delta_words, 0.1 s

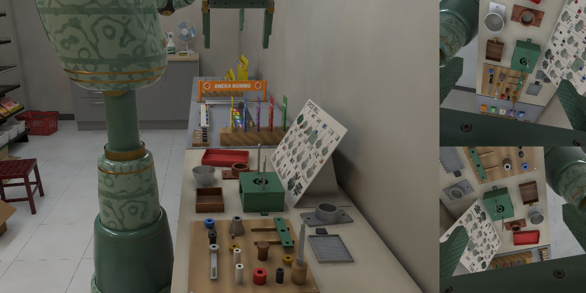R 35 64 812, -1 97 26, -100 0 -4, 110. L 19 64 1459, 0 96 -27, 100 1 4, 110. Base. Camera 1431, 0 34 94, 100 0 0

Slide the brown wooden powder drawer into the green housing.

R left 1 up 1 away 1 tipaway 0 L left 1 away 1 tipaway 0 B509493506
